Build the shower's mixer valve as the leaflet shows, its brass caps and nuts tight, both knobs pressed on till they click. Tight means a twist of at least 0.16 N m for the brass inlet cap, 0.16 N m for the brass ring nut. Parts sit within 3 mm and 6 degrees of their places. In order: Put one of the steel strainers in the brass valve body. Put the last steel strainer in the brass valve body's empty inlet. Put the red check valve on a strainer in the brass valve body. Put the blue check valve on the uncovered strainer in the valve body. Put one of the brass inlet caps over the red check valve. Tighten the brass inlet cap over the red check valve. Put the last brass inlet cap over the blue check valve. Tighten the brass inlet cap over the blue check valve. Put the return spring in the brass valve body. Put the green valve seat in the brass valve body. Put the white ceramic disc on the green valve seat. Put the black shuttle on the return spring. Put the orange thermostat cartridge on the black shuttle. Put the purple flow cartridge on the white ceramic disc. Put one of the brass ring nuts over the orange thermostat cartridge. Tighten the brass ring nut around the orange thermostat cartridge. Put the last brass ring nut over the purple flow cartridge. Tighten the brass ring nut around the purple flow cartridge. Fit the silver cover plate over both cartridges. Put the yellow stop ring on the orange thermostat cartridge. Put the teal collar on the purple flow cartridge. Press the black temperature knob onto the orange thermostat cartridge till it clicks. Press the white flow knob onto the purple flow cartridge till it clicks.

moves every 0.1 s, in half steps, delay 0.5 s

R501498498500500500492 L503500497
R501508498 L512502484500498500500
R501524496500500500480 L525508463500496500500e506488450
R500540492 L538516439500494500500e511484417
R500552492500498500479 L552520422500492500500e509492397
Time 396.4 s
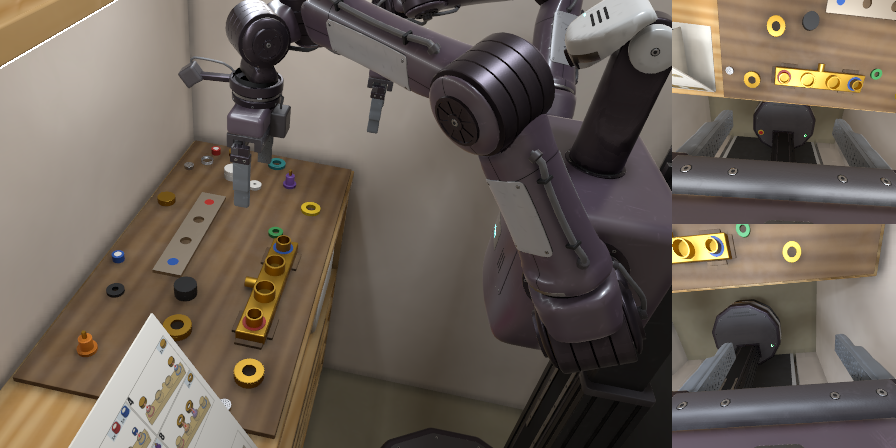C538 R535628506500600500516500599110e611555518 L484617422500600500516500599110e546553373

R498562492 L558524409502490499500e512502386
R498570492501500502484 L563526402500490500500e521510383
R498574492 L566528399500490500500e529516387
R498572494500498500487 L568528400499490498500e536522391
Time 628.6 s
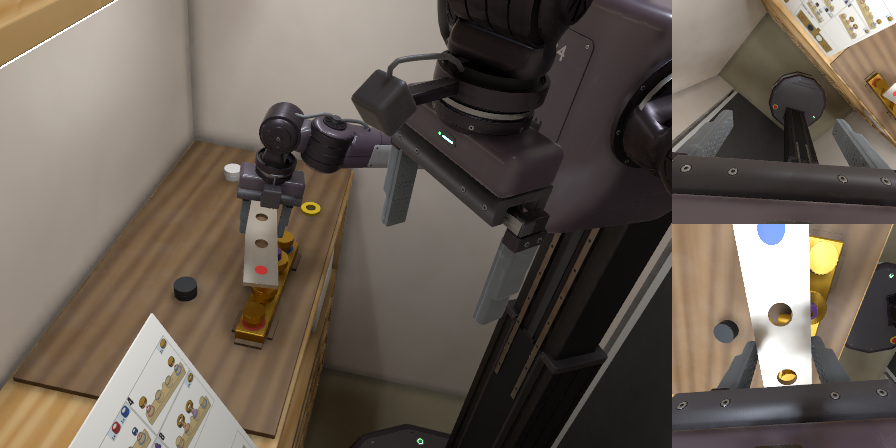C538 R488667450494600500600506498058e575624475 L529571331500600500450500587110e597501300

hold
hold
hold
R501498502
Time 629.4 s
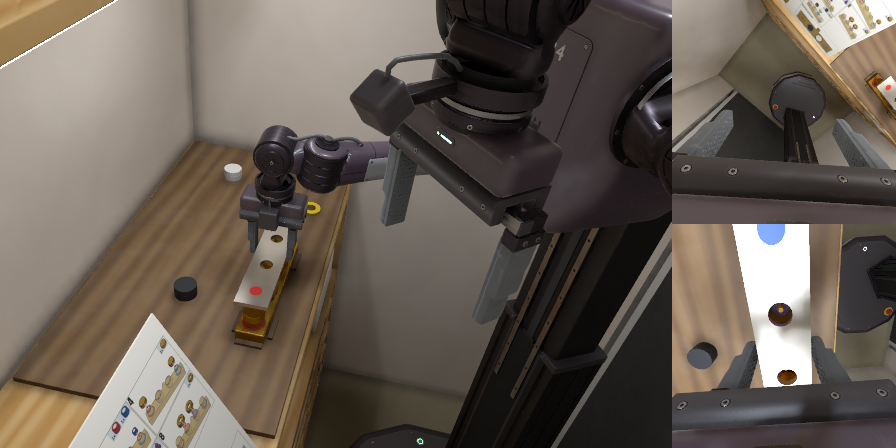C538 R490673448500600500599500483058e575625474 L529571331500600499450500587110e597501300

hold
R503504501
R503514503500502500500
R503524503
R503528501
R503528501
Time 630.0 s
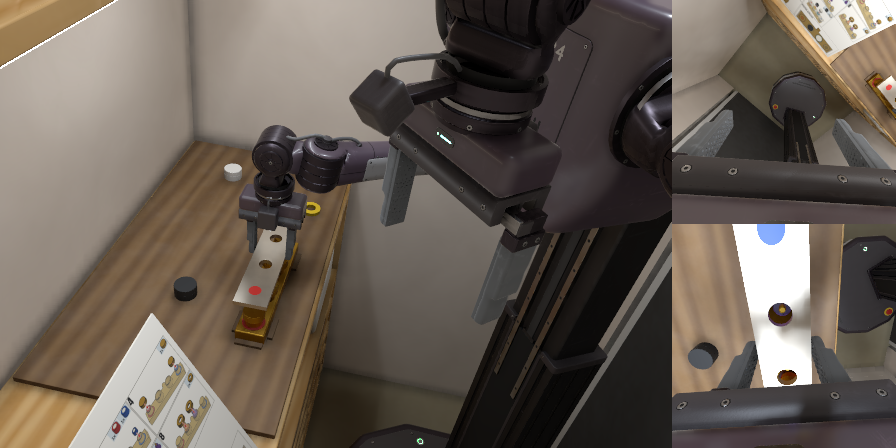C538 R490673448500600500599500483058e575625473 L529571331500600499450500587110e597501300

R503524501
R503518501
R503510501
R501506502
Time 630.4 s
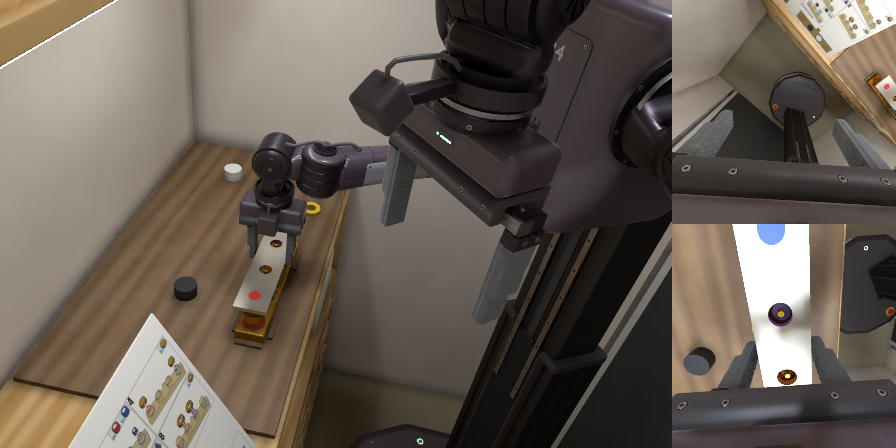C538 R490678448500600500598500483058e576625471 L529571331500600499450500587110e597501300

hold
hold
hold
R503500501500500500510
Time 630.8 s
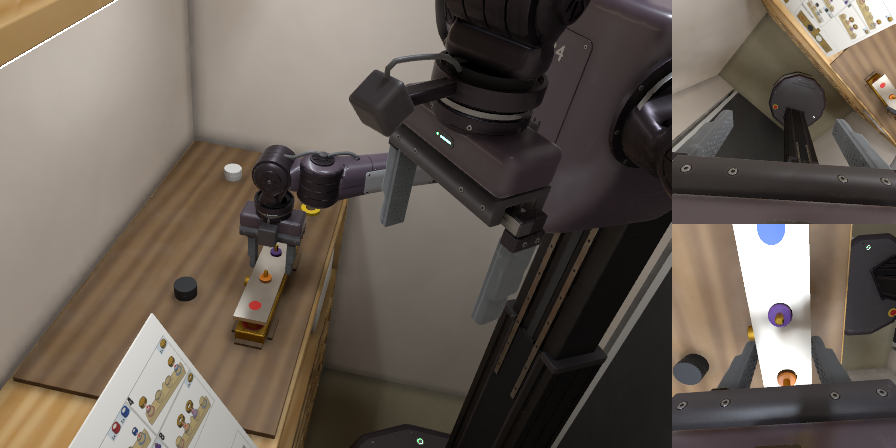C538 R491683448500600500598500483058e577625468 L529571331500600500450500587110e597501300

R503500501500500500509
hold
hold
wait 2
R502488504
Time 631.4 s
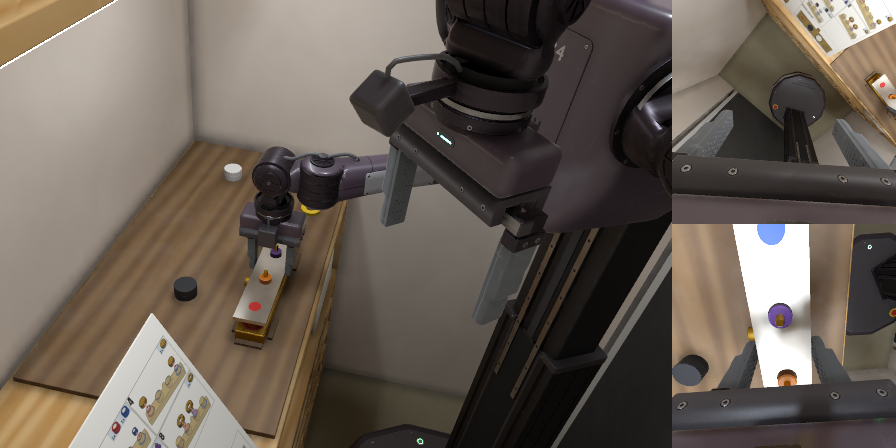C538 R490683448500600500598500483058e577625468 L529571331500600500450500587110e597501300

R502472506
R507468525500504500496
R516474558500510500500
R524484587500516500500
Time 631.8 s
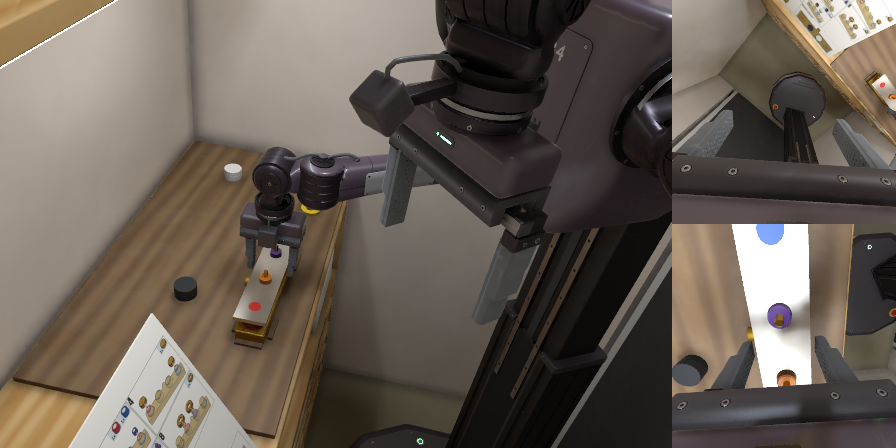C538 R491683448500600500598500483067e577625468 L529571331500600500450500587110e597501300

R530494605500522500500
R531500613500526500500
R529502614500530500500
R530502616500532500500
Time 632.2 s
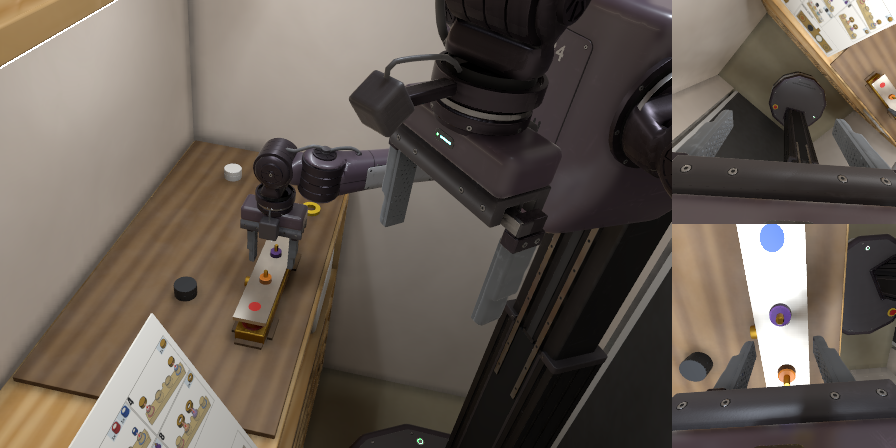C538 R491678452500600500598500480063e579624471 L529571331500600500450500587110e597501300

R530502616502530499500
R530506616502530499500
R528508616501530502500
R525522605501526502500
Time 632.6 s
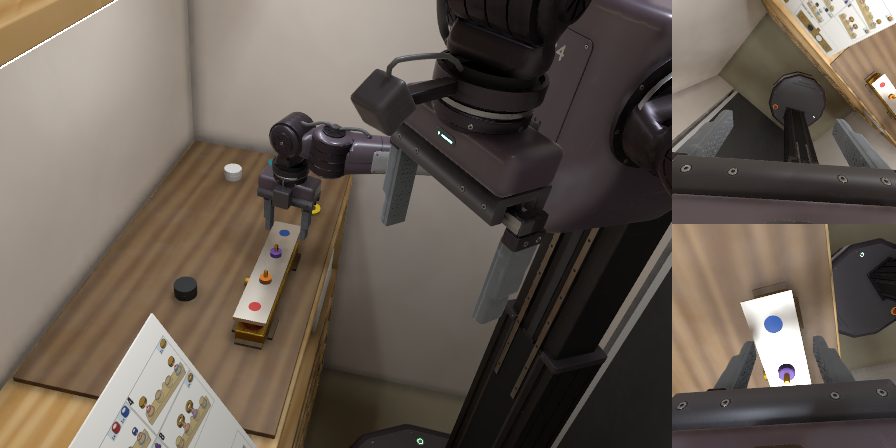C538 R497677472500600500594500466063e585623465 L529571331500600499450500587110e597501300

R522544586502522499500
R515556561502516499500
R507558532502510499500
R502544510503506501500
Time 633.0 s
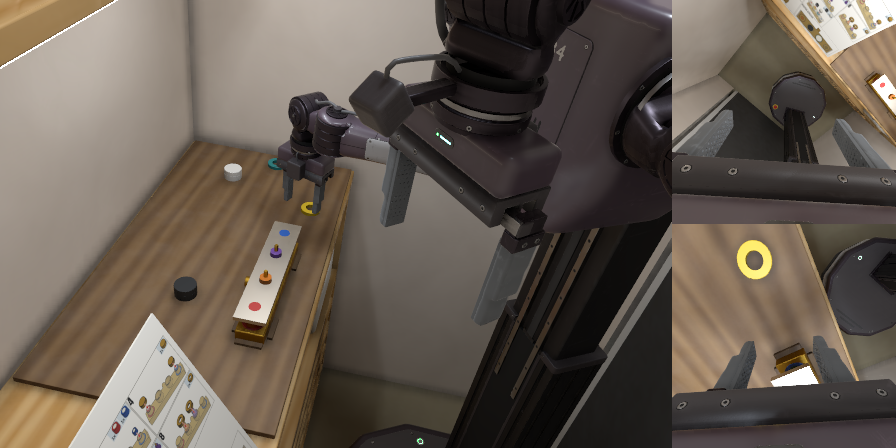C538 R504678500500600499582500443063e578625455 L529571331500600500450500587110e597501300

R501520502
hold
R500498500500500500500
hold
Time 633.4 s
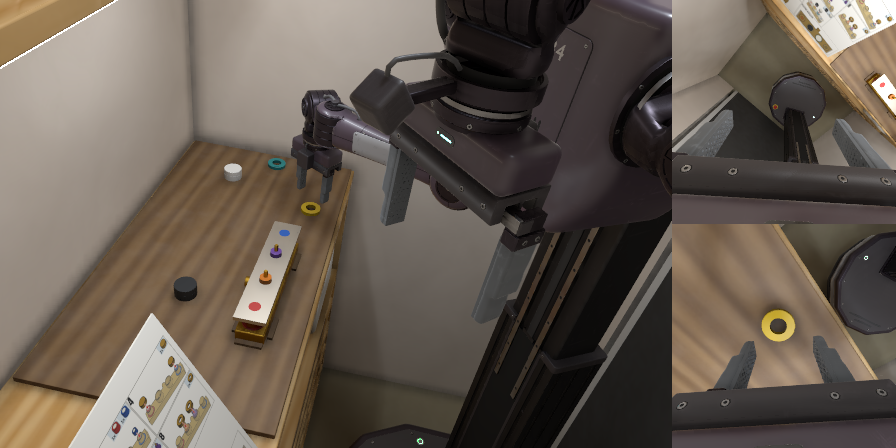C538 R508686516500600499573500432063e569626454 L529571331500600499450500587110e597501300

hold
R501508502
R499516503
R498518501
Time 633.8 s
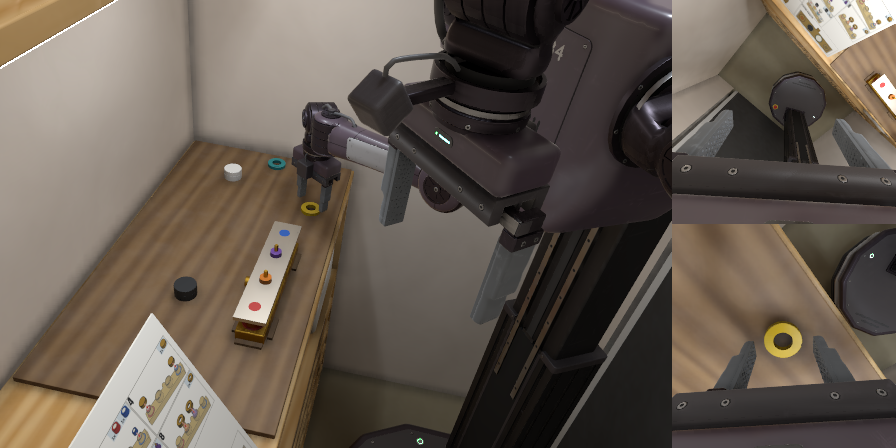C538 R508692517500600500571500430063e566626451 L529571331500600499450500587110e597501300

R500516500
R502514499
R503510501500500500479
hold
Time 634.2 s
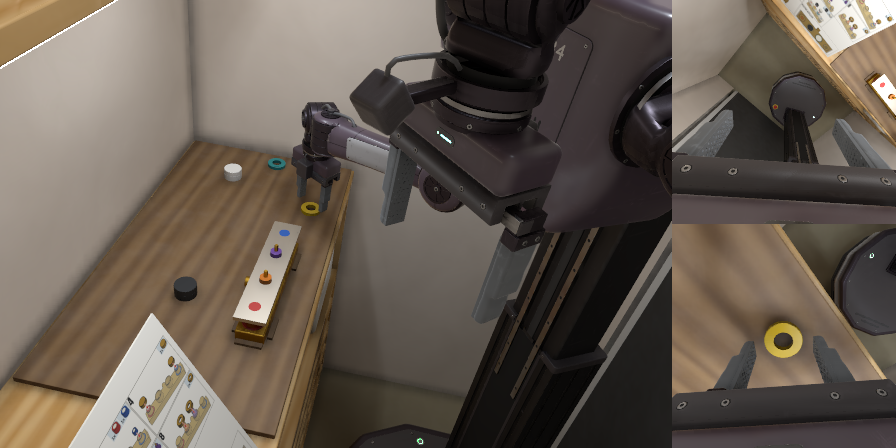C538 R508693518500600500571500430063e565626451 L529571331500600499450500587110e597501300

hold
hold
hold
hold
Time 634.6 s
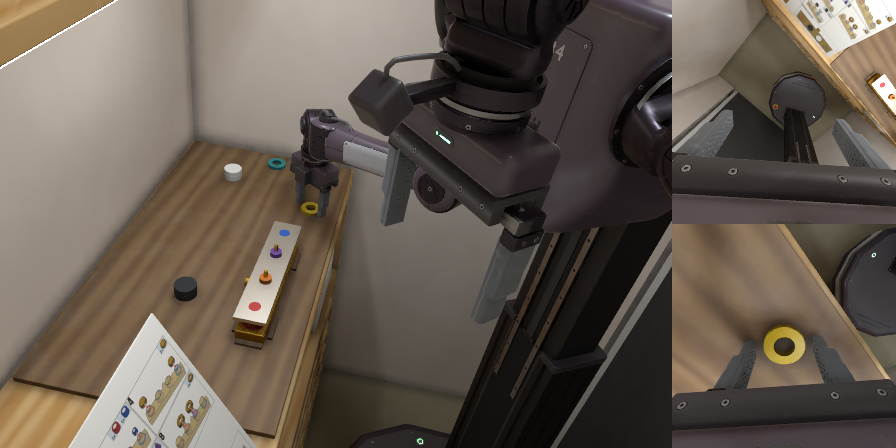C538 R508697517500600500571500430063e563626451 L529571331500600499450500587110e597501300

R503496501500500500495
R503474501
R500450496500498500500
R495436474500490500500
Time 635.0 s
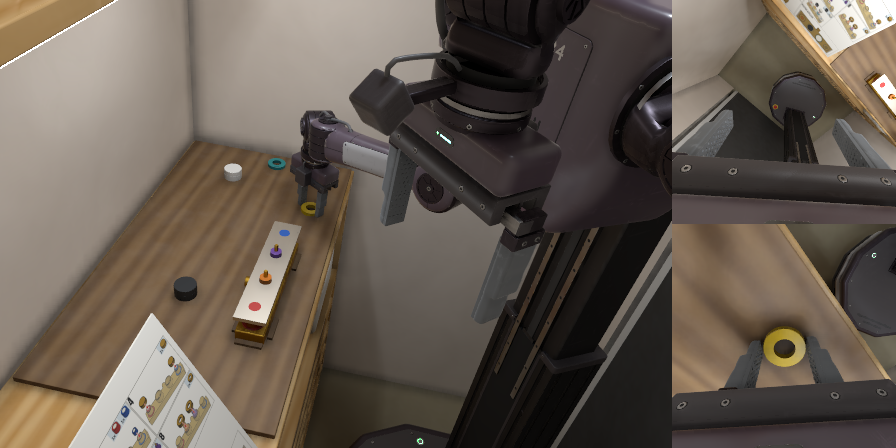C538 R508697518500600500571500430045e563626451 L529571331500600499450500587110e597501300

R488434446500480500500
R482444416498472501500
R478458398498466501500
R476466393498460501500e548490536
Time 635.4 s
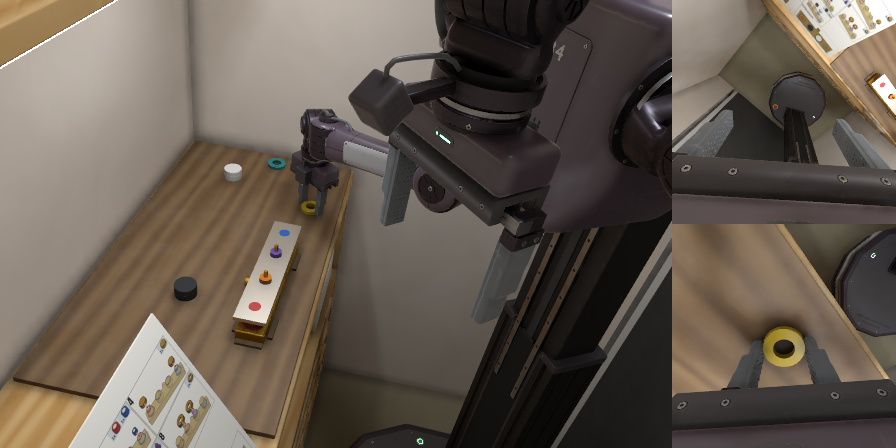C538 R508693518500600500571500430045e566626452 L529571331500600499450500587110e597501300

R474468394498456501500e533492547
R474470394500454500500e521492550
R474472394500454500500
R474470394498454501500
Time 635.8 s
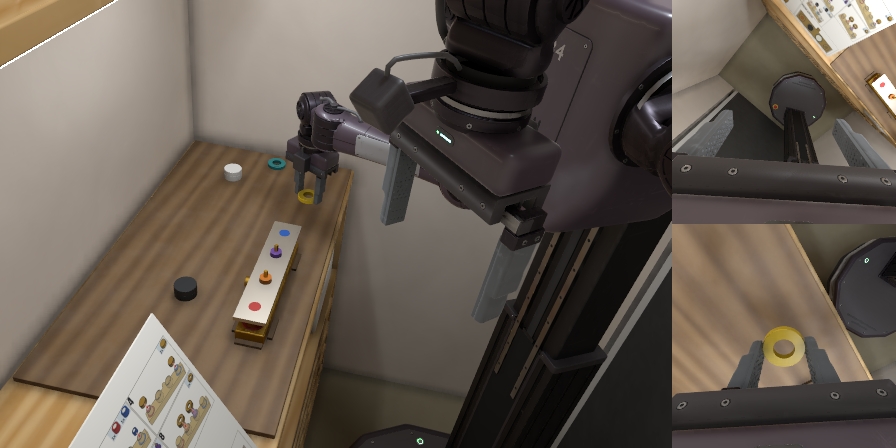C538 R505680503500600500582500443045e580624456 L529571331500600499450501587110e597501300

R472468394498454501500
R471470393498456501500
R470474393498460501500
R474492403500466500500
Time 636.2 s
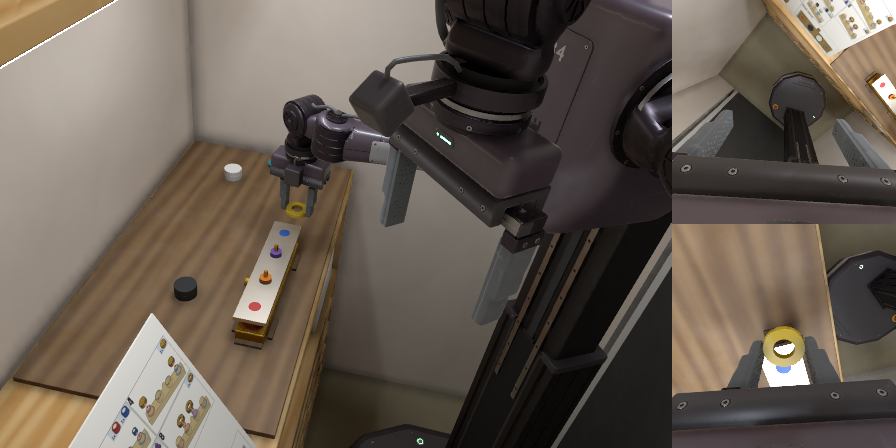C538 R500674482500600501595500469045e585623465 L529571331500600500450500587110e597501300

R477510416500472500500
R483530444498480501500
R491540473498488501500
R497528493
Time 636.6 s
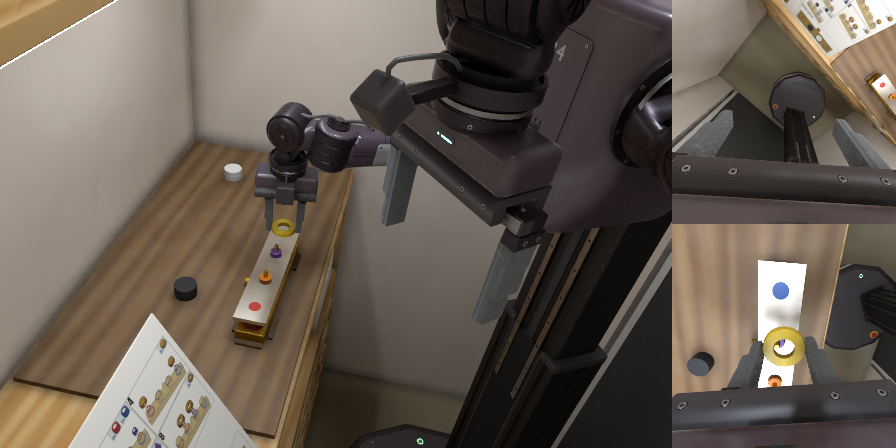C538 R494668458500600500600500503045e580623475 L529571331500600499450500587110e597501300

R500508500499498503500
hold
hold
R499510503
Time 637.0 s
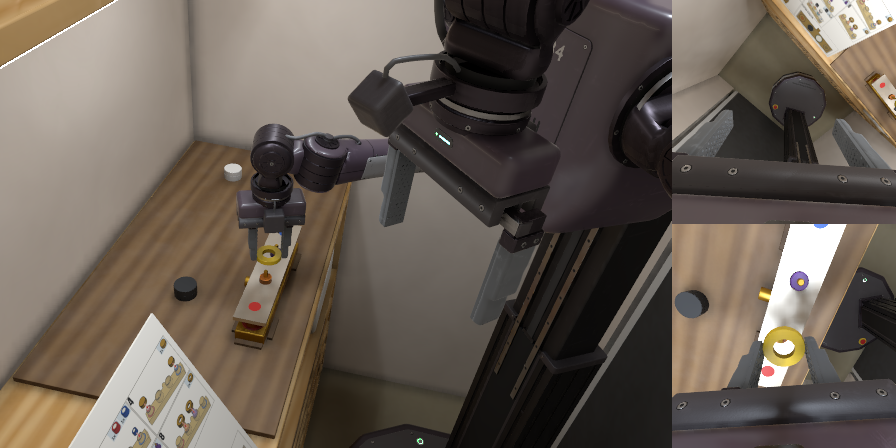C538 R489671439501600500597499526045e571625473 L529571331500600500450500587110e597501300

R500522504
R501528502
R503526501
R501518502
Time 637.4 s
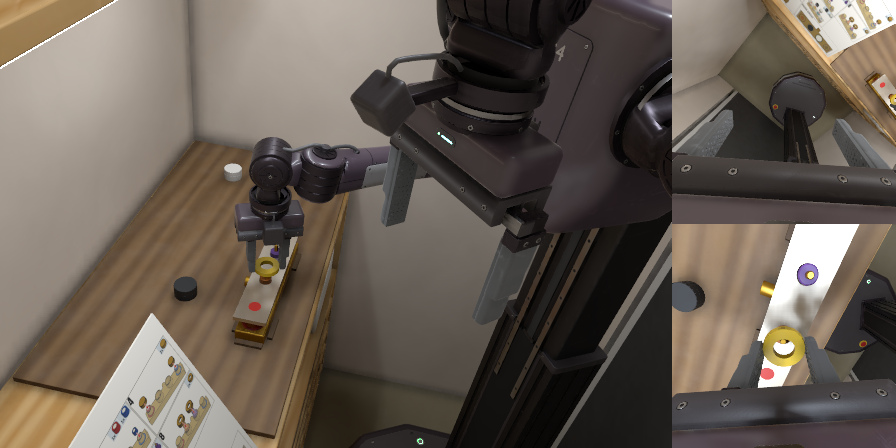C538 R489674439500600500596500527045e572625473 L529571331500600499450500587110e597501300

R501512502
R501506502
hold
hold
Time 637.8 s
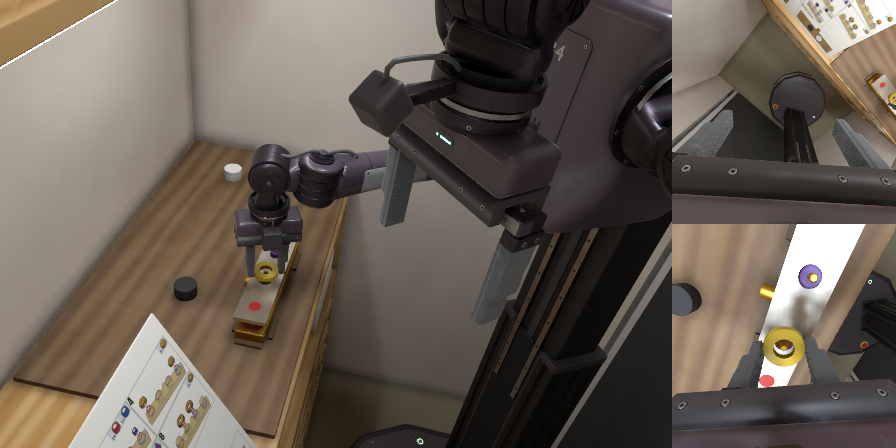C538 R489679439500600500596500527045e573626470 L529571331500600500450500587110e597501300

R501498502500500500510
hold
hold
hold
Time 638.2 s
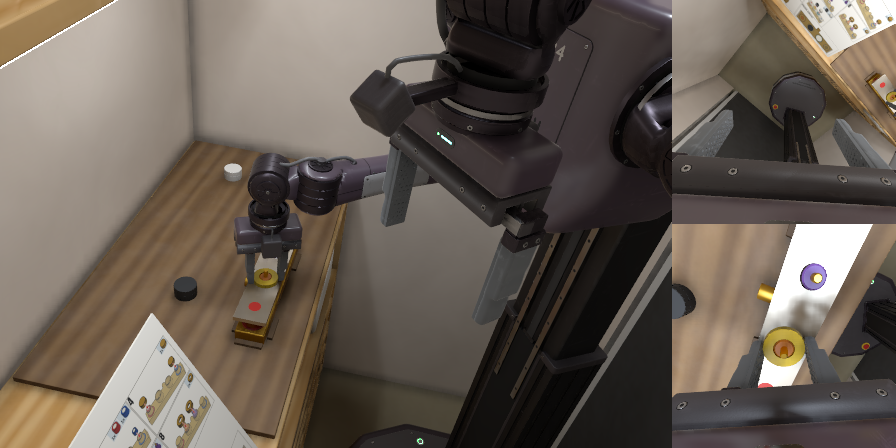C538 R489681439500600500596500527045e573626469 L529571331500600500450500587110e597501300

hold
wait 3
R502486506
R502462514500502500500
R499454539500506500508
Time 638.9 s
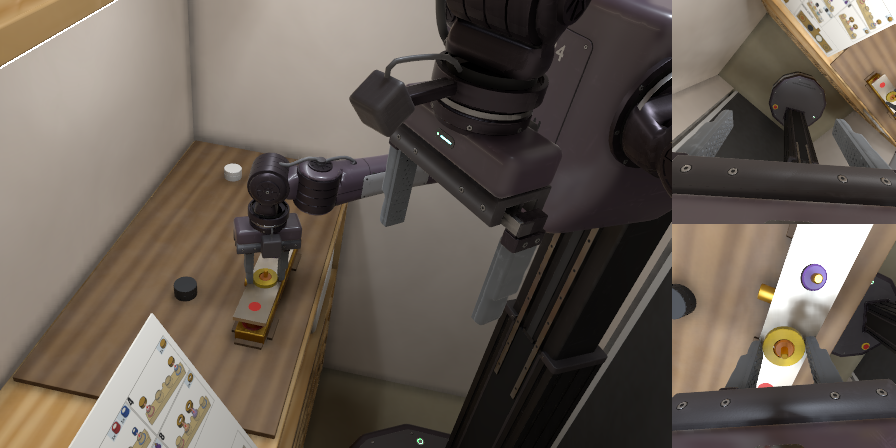C538 R489681439500600500596500527055e573626469 L529571331500600500450500587110e597501300

R500464576500506500500
R500484602500508500500
R497504614500510500500
R496516619500512500500
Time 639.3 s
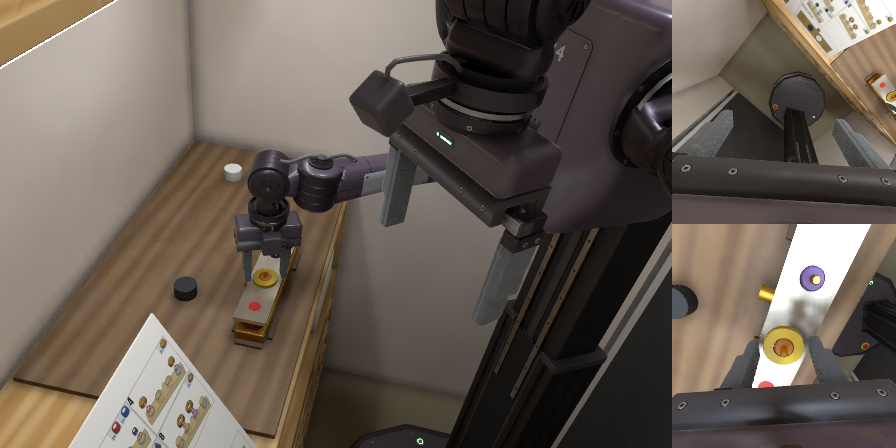C538 R489677440500600500596500527055e573626471 L529571331500600500450500587110e597501300

R497520621500512500500
R497520621502512499500
R495518622503514501500
R495518622503514503500
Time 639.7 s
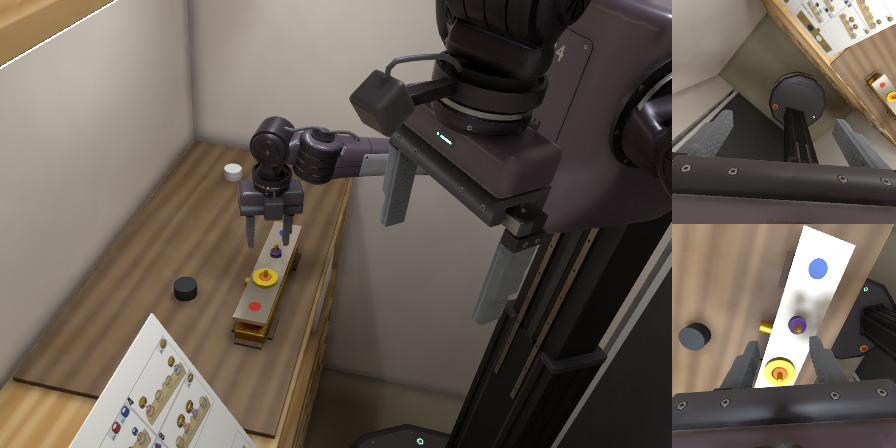C538 R488673457499600500598501521061e576625471 L529571331500600500450500587110e597501300

R496520623504514505500
R495520622504514505500
R494518622503514503500
R494518622503514501500
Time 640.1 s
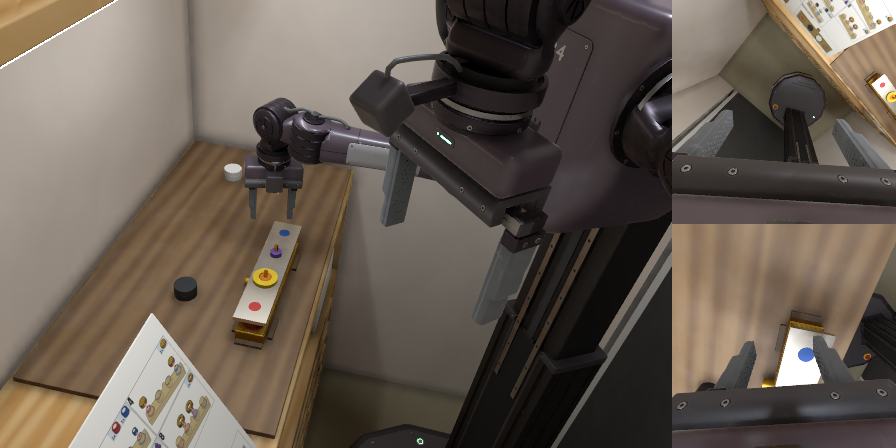C538 R487677487500600500599500510063e573626462 L529571331500600500450500587110e597501300

R495518622503514501500
R497518621502512499500
R497516621500512500500
R496516619500512500500
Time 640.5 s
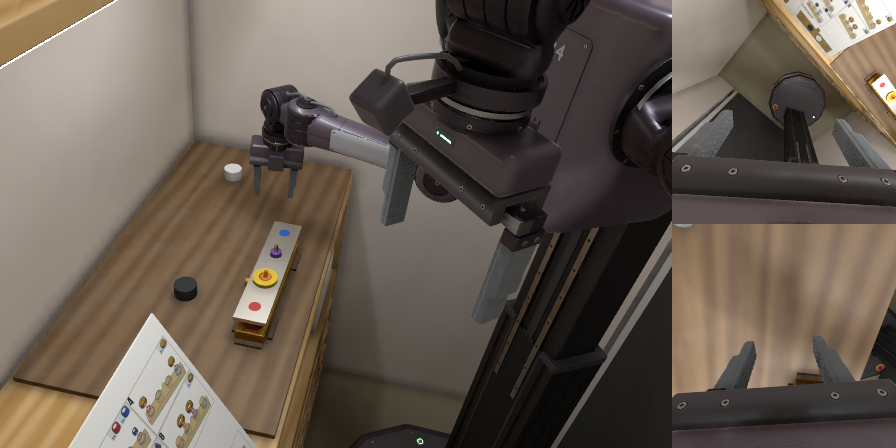C538 R486681510497600501600503501063e565627461 L529571331500600499450500587110e597501300

R497518614498510496500
R499520598497506497500
R500520572499504498500
R499514539
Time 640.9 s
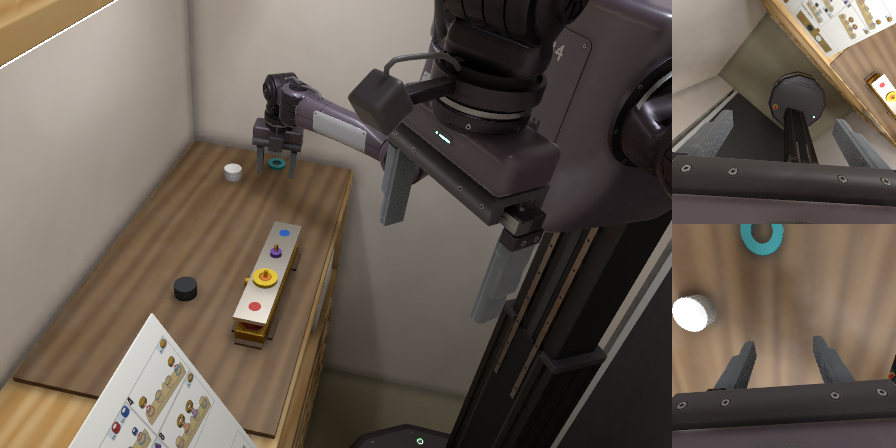C538 R485686540498600502599502490063e547625473 L529571331500600499450500587110e597501300

R502504514
R502498499501500502500
hold
hold
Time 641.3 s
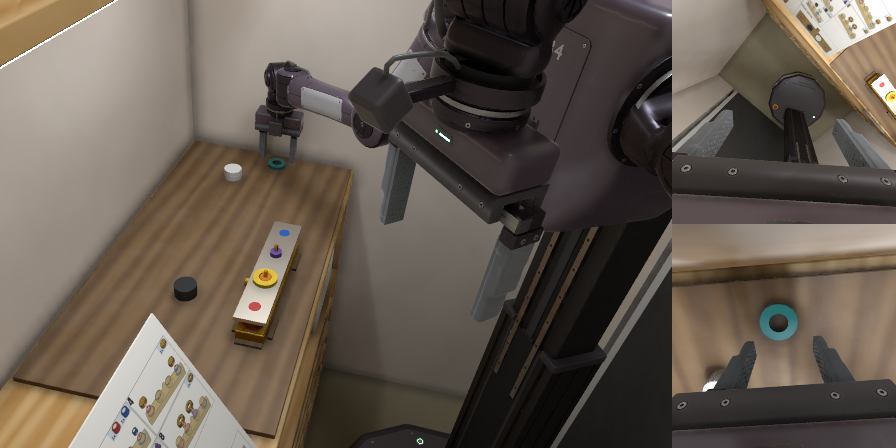C538 R484691562500600499599500484063e535617490 L529571332500600499450501587110e597501300

hold
hold
hold
hold
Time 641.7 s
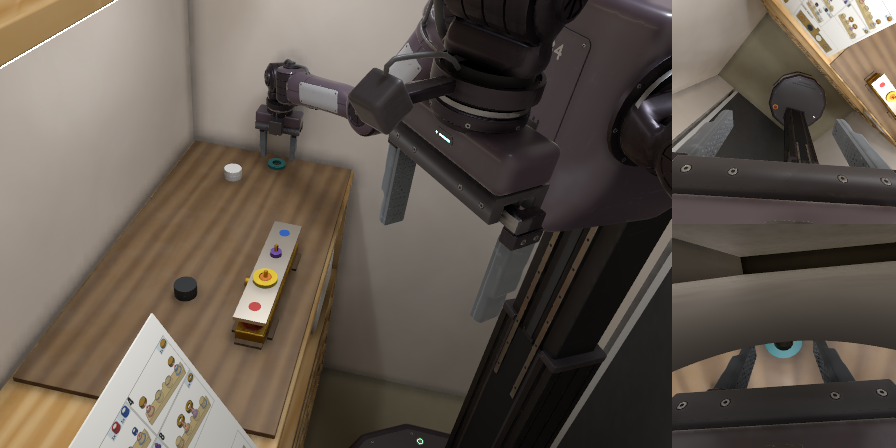C538 R484692563500600500599500484063e534616491 L529571331500600499450500587110e598501300

hold
R505504496
R503514497
R501518497
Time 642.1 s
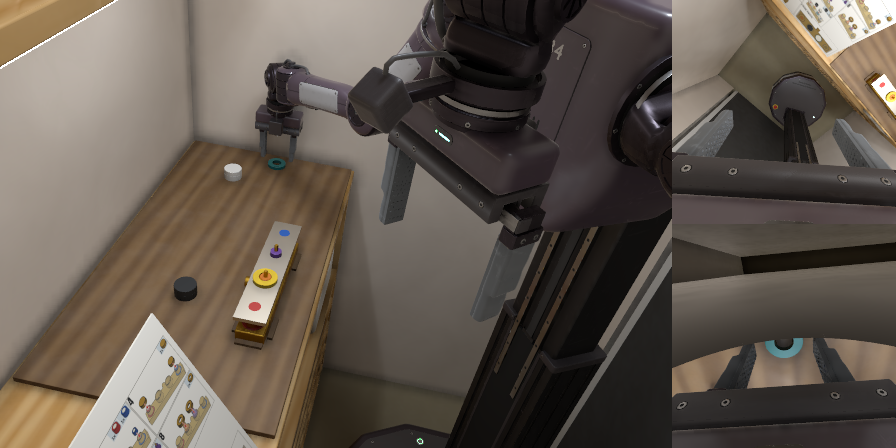C538 R484692564500600500599500484063e534616491 L529571332500600499450501587110e597501300

R502516499
R504512498
R502506499500500500479
hold
hold
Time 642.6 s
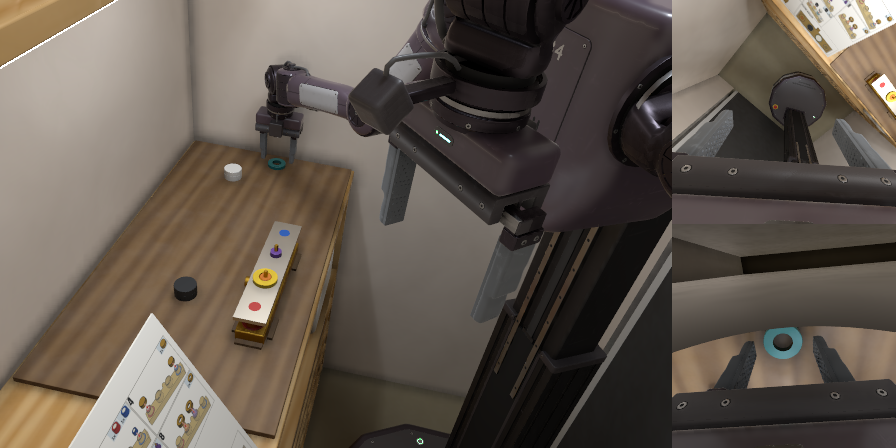C538 R484694563500600500599500484063e533616491 L529571331500600499450500587110e597501300

R504498498
hold
hold
R502494495500500500495
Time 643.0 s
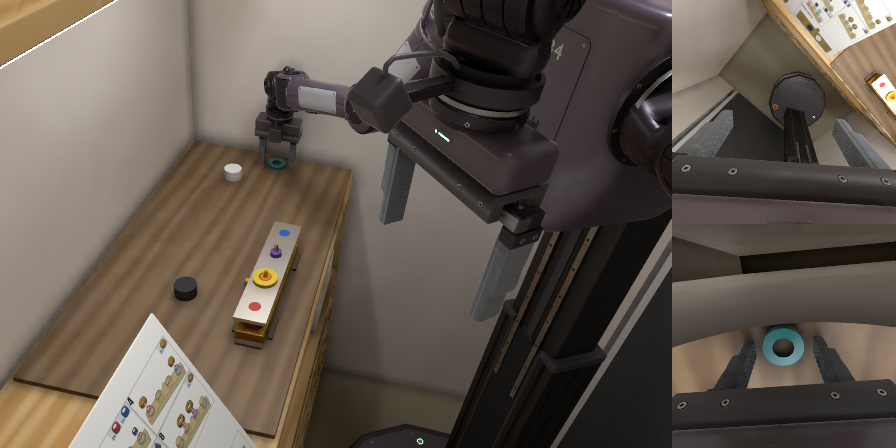C538 R484697563500600500599500484063e533615492 L529571331500600499450501587110e597501300

R503480477
R506466452
R510462415500496500500
R511464389500494500500
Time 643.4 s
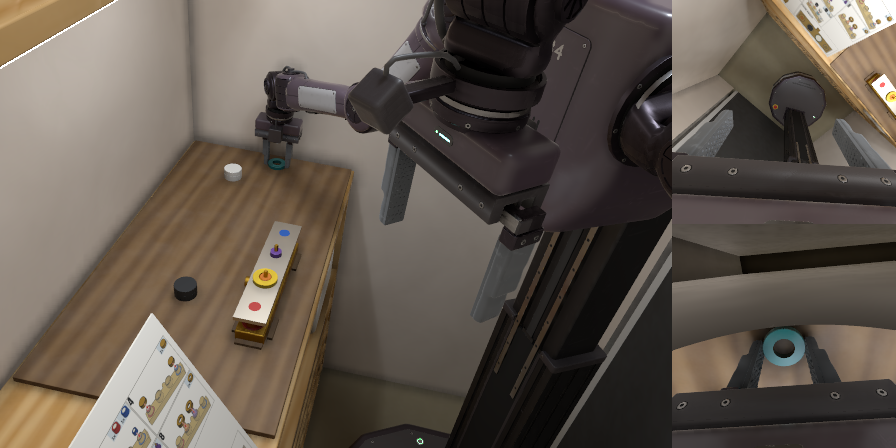C538 R484697563500600500599500484045e533615492 L529571331500600499450501587110e597501300

R512466375500494500500
R511468373500494500500
R511470373498494501500
R510472376497492499500
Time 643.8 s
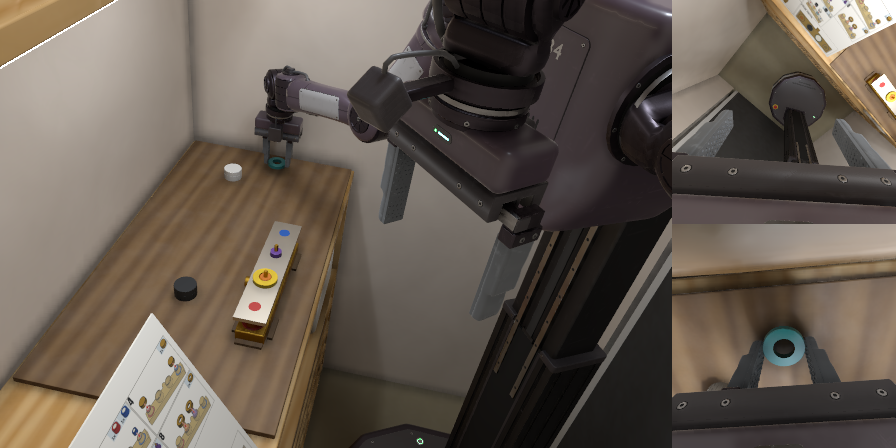C538 R485692556500600500599500484045e539621482 L529571332500600499450501587110e597501300

R510472376497492499500
R512472375499492498500
R512470375500492500500
R512470375498492501500e559492501
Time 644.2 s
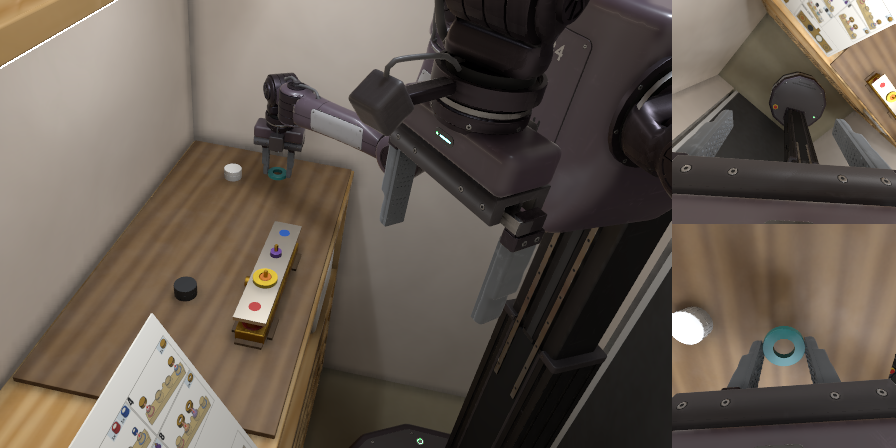C538 R487686532500600501599500488045e551626470 L529571331500600499450501587110e597501300

R510470376497492499500e549490512
R510472376499494498500e537490530
R509476379500494500500e522492541
R510484385498494501500e507494541
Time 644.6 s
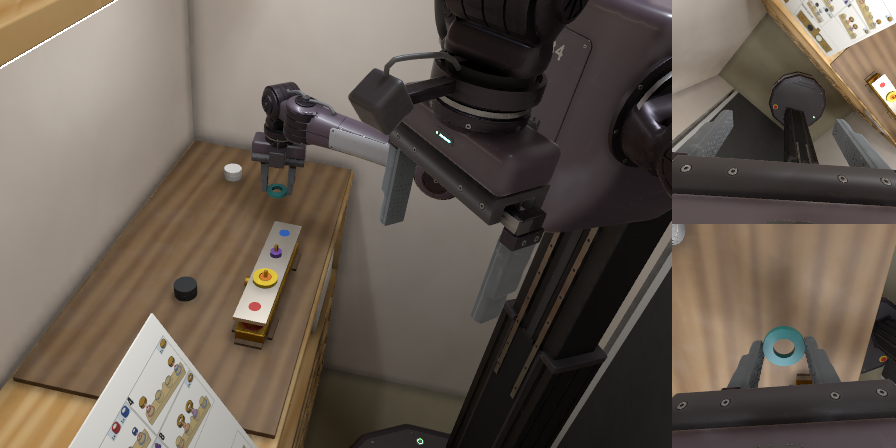C538 R489679505500600501600500494045e567627463 L529571331500600499450501587110e597501300

R509502414e499498522
R507518445
R504518474
R501506493500498500500
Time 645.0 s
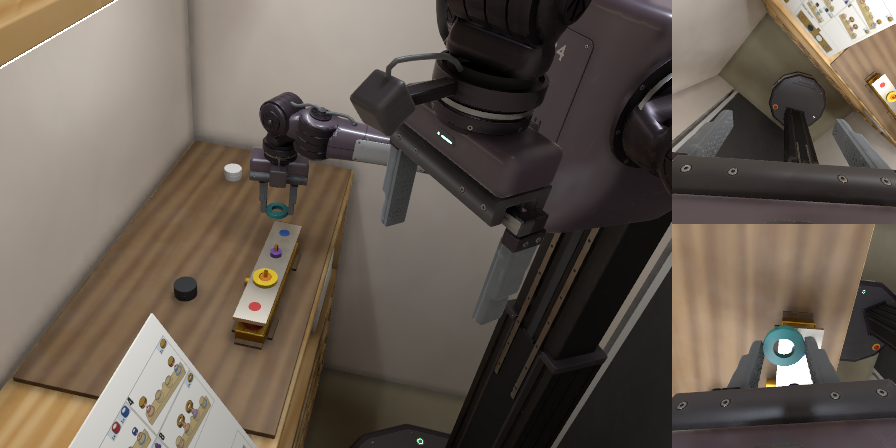C538 R491672474500600501600500500045e580624469 L529571331500600499450500587110e597501300

hold
hold
hold
hold
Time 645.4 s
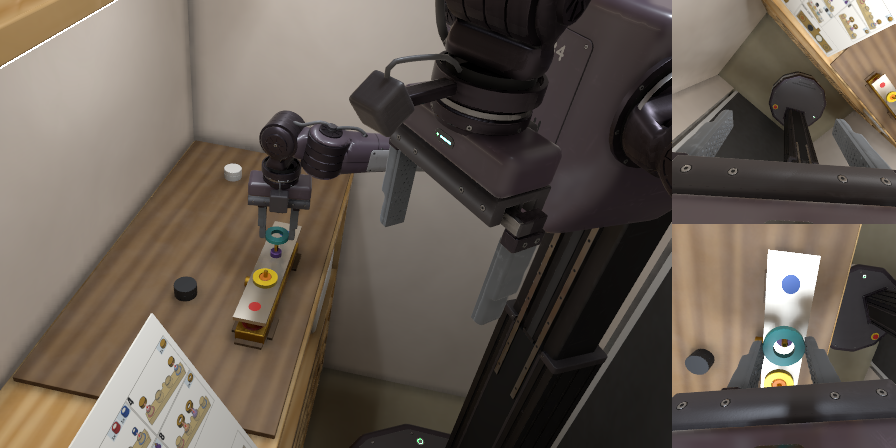C538 R492673457500600500600500502045e580624472 L529571331500600500450500587110e597501300

R502500504
hold
hold
hold
R501512502
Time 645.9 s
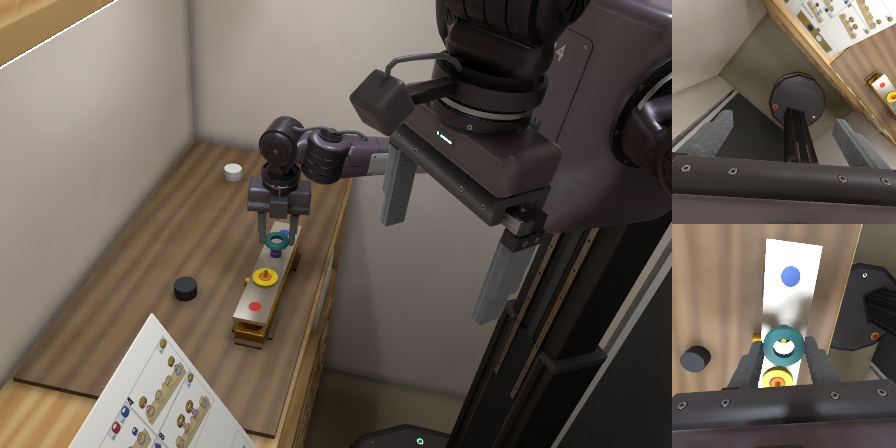C538 R492674457500600500600500503045e579624472 L529571331500600499450500587110e597501300

R501522502
R503526501
R503526501
R503520501
R500512500
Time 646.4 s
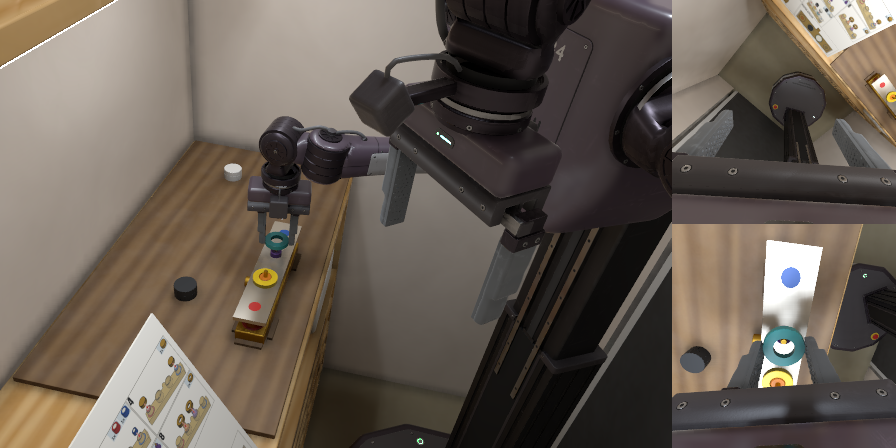C538 R492674457500600500600500503045e580624471 L529571331500600500450500587110e597501300

R501506502
hold
hold
R503498501500500500510
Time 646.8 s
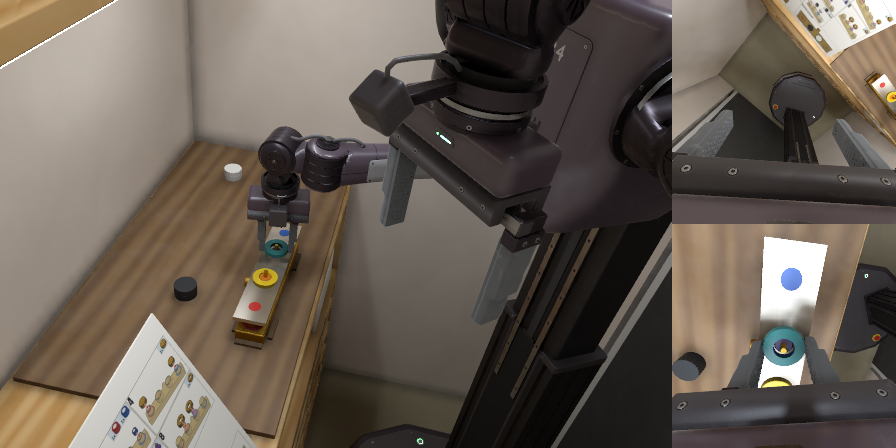C538 R492680457500600500600500503045e580624468 L529571331500600500450500587110e597501300

hold
hold
hold
hold
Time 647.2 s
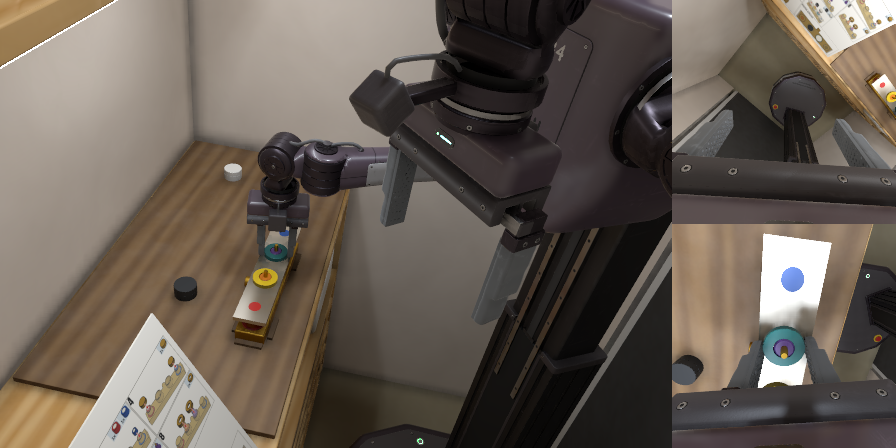C538 R492681457500600500600500503045e580624468 L529571331500600499450500587110e597501300

R501500502
R501496502
R503476501
R498456501500500500503
R480454493
